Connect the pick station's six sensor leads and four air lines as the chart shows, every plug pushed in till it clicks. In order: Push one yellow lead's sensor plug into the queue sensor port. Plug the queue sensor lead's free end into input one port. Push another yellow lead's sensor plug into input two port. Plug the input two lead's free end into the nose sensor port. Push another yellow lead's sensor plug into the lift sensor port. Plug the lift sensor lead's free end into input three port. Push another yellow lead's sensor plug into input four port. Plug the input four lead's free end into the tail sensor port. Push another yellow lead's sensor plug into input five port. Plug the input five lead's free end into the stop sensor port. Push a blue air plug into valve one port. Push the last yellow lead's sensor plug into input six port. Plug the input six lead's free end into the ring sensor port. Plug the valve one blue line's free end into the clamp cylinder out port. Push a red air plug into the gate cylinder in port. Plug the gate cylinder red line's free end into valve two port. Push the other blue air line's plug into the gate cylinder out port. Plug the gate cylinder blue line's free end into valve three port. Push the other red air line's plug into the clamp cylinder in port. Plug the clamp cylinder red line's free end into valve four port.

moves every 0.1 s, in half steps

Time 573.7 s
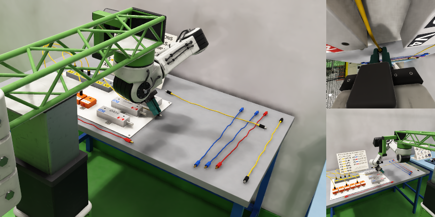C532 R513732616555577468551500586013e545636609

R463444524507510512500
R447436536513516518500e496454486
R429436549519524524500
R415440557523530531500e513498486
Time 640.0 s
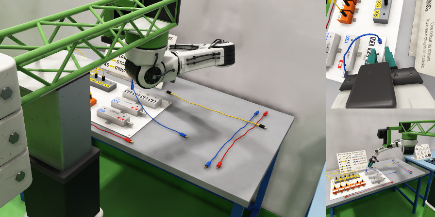C532 R494713662433573514521500598025e573636585

R589416482495508480500e523406456
R579424484493508481500e515412461
R565440488495506484500e506430471
R544460493496504489500e502454480
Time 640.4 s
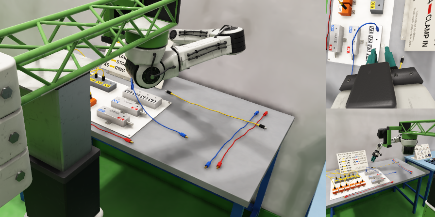C532 R510697659444582515527500596025e577619577

R526474494498502492500
R512488497
hold
hold
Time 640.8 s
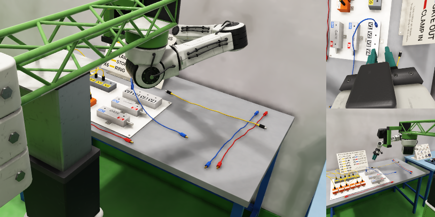C532 R514694658447584515528500596025e577615575

R498498501
hold
hold
B502497500
B508489500
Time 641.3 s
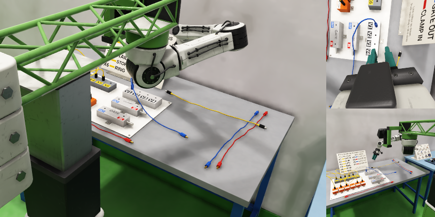C532 R515694658447584515527500596025e577615575

B516479500
B523471501
R502500499 B527466501
B527465501
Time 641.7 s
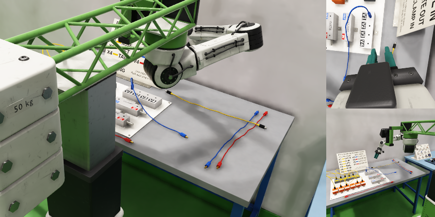C532 R532694660447584515527500596025e592615577

B525467501
B521473500
B514482500
hold
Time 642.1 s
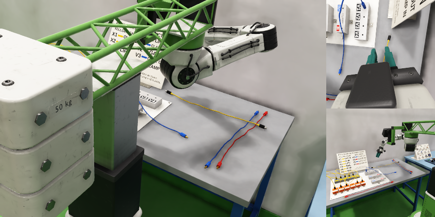C532 R544694662447584515527500596025e606615579

hold
hold
hold
hold
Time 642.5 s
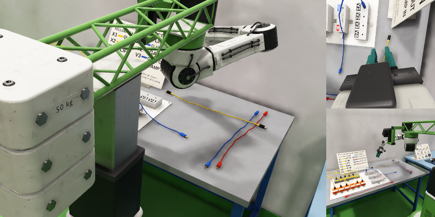C532 R544694662447584515527500596025e607615579

hold
R510500494500500496500
R522502487497502490500
R544504476493504481500
R564506467492506470500
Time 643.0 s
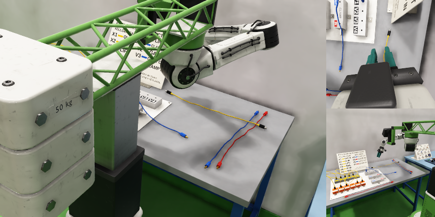C532 R549695659454588514529500596025e607612577

R587510454487508459500e494448478
R602516445483510452500e504476475
R614524441481512448500e516512472
R617530439479512448500e516520479
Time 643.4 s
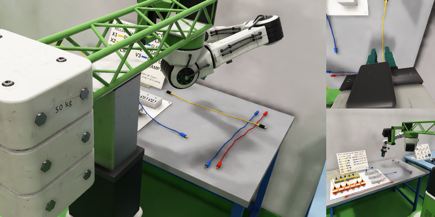C532 R570698648486599505535500594025e608606572

R617534439478510446500e502504499
R615536440478510446500e504512502
R615538440476512447500e504520507
R615544440475512450500e500524516
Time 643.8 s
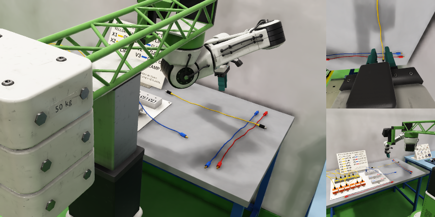C532 R591705637519598491542500591025e609609571

R612548442475510450500e505544516
R607550445474510452500e503552521
R594548450479508459500e502552520
R576542460483506466500e506562510
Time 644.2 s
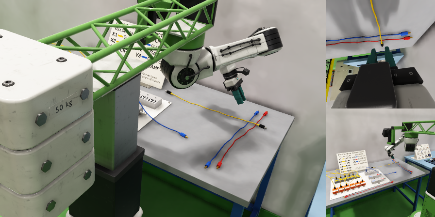C532 R617716624551581471550500587025e610619575

R556534469486504476500e506558506
R536524479490504483500
R519512489
R507506496498500497500
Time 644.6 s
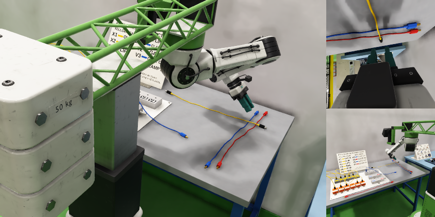C532 R625721619560571464552500586025e610627576

hold
hold
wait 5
R502500499
R504500500
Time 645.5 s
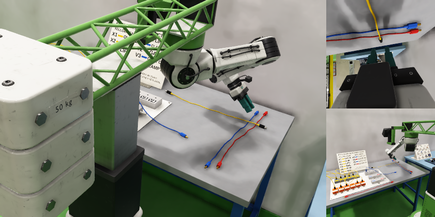C532 R626721619561571464552500586025e610627576

hold
R500498500
hold
R500500500
R507506496
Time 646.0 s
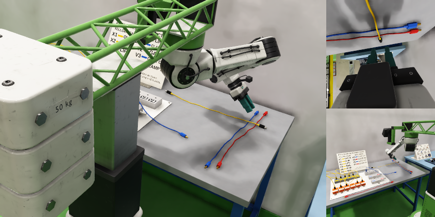C532 R626721619561571464552500586025e610627576

R516512488
R532524479501500502500e516530468
R545534474e520544456
R552544470502502503500
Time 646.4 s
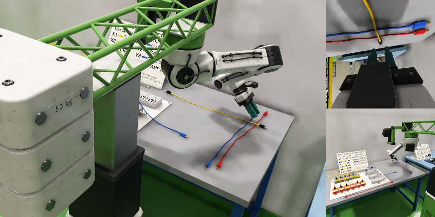C532 R634727615560571464552500585025e613633570

R548546472e514554457
R538540478e511554459
R523534484e505548469
R510522494e502534483
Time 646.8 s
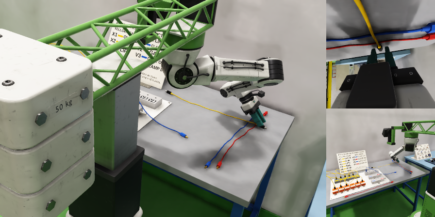C532 R641735611559572464553500585025e615643562

R503512498e500526488
R502504499
hold
hold
hold
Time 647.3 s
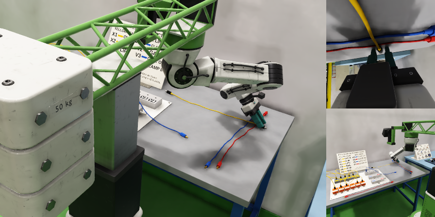C532 R641737611559572464552500585025e615646561

R500500500500500500474
hold
hold
hold
hold
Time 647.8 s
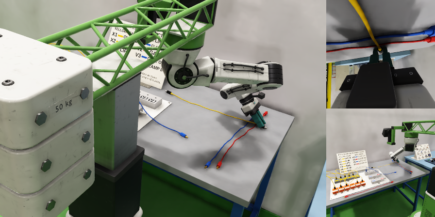C532 R641737611559572464552500585015e615647561

hold
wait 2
R498492501
R497480502
R496462505501500502500
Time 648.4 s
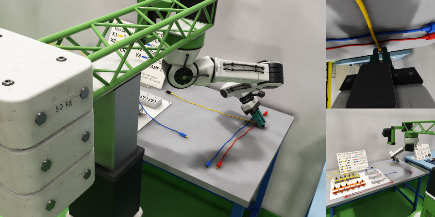C532 R641734611559572464552500585014e615645561

R495446512
R496422525502500503500
R497404534504500507500
R501390546505498509500
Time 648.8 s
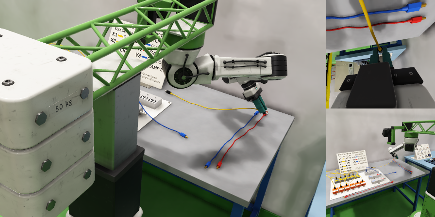C532 R640717617556575466552500585014e616636560

R505384555506498510500e495430515
R506382561507498512500e491430519
R507380563507498512500e487436521
R507380563507498512500e484440523
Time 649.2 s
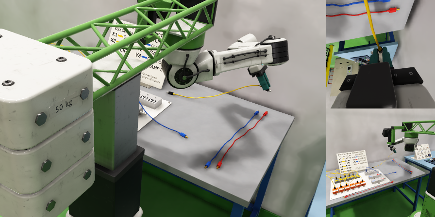C532 R641691630550581471550500586014e615622563

R507378563507498512500e480444530
R507380563507498512500e477450532
R505382564508498514500e474456538
R497390562508496514500e471460542
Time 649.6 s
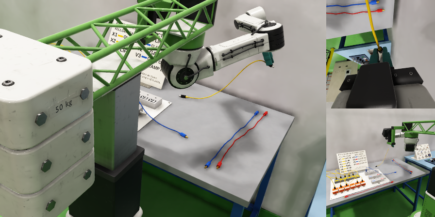C532 R643666643542588476549500587014e610611571

R485404557511494515500e473464541
R463432552511492519500e478476529
R439460547514490524500e488488519
R413494542515486530500e499502503
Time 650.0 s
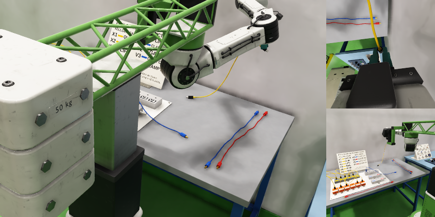C532 R633654654529595487543499590014e605606577

R394518537516484535500e508514493
R380534533515482538500e512526493
R375538532516480539500e515536494
R372540531515480542500e513546499
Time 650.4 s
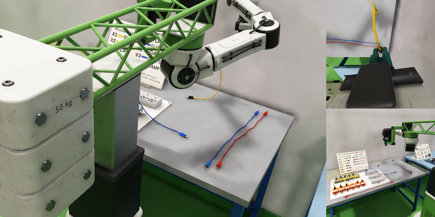C532 R607660662503600500530499595014e607610576

R372542531514482543500e510552508
R370542532511482542500e505560516
R372540531511480542500e500562523
R372542531509480543500e494564529
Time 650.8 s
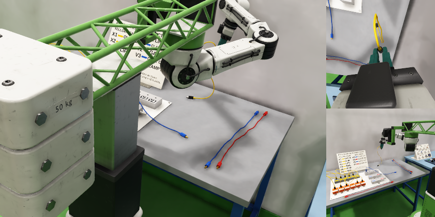C532 R580669668473596506517498599014e608622579

R372542531506482543500e487570538
R370540532505482544500e481570543
R372542531504482542500e472574544
R372542531502482543500e464576549
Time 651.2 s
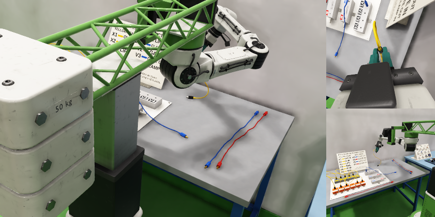C532 R553678675444583503504499600014e604637588

R372538531502482543500e456572551
R371538529500482539500e446570555
R372534526499482533500e437562558
R370534523498482524500e433546555
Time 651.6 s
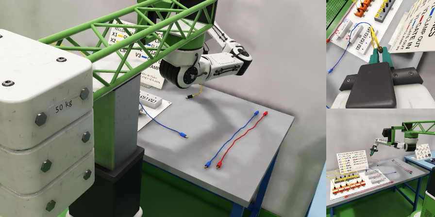C532 R526686681424565493490499600014e592651600

R369530518499484514500e432530554
R368524512501486502500e432514554
R367520510503488494500e429500553
R368520508503488489500e424494552
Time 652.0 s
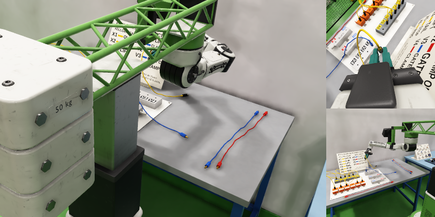C532 R497691684425564485480498598014e577655612

R370520507502488487500e416488551
R375526504503490489500e417492544
R382532500504492491500e419498536
R395546494503494494500e426514525
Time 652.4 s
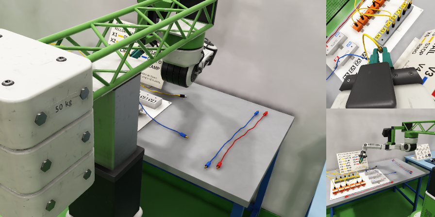C532 R471698684431570481472499596014e559653621

R406556490502496496500e434522518
R420564486e444528512
R434570483e455534506
R450568485500500500500e462534499
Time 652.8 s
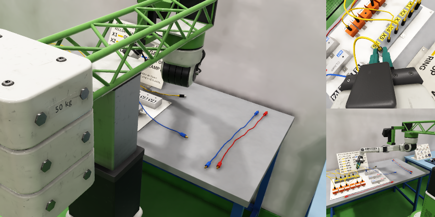C532 R455712681432571480470499595014e546659624

R463562489
R477548493
R491534496
R497516499
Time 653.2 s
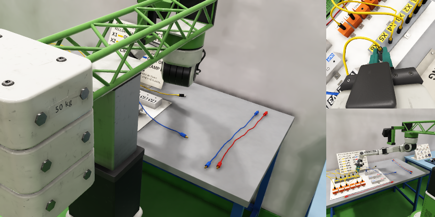C532 R451721680432571480470498595014e541664623

R500508500
R500502500
hold
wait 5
R502506499
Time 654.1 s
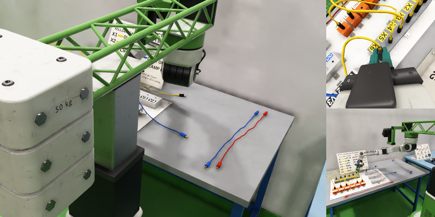C532 R451722680432571480470498595014e541665623

R501512497498500501500
R501512497
R500508500
R500506500
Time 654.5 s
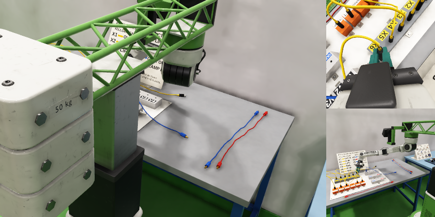C532 R451724680432571480470499595014e540666623

R500506500
R500508500
R500508500
R500506500
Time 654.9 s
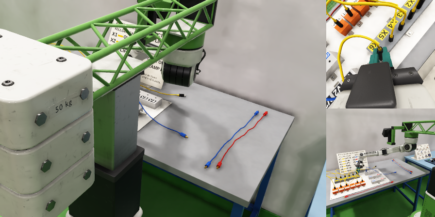C532 R451725680432570479470499595014e539667623

hold
hold
R500510500
R500516500
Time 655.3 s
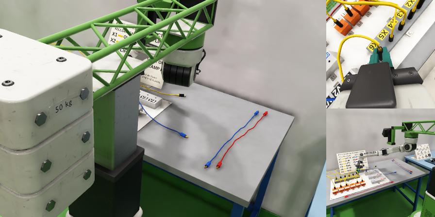C532 R451726680432570479470499595014e539667622

R500522500
R500526500
R500524500
hold
